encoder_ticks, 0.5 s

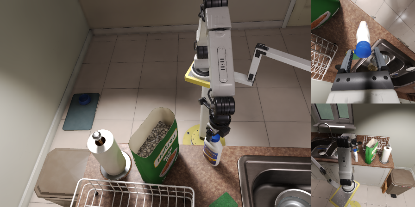R joints -27 18 101 -3 65 -36, 498 185 1129, -3 -6 -100, -90 44 0, 52. Camera 933 274 1907, -48 -36 -80, -47 87 -11
1745,2247,3192,2017,2786,1641,52

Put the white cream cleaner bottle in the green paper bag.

1757,2249,3228,2048,2718,1615,52
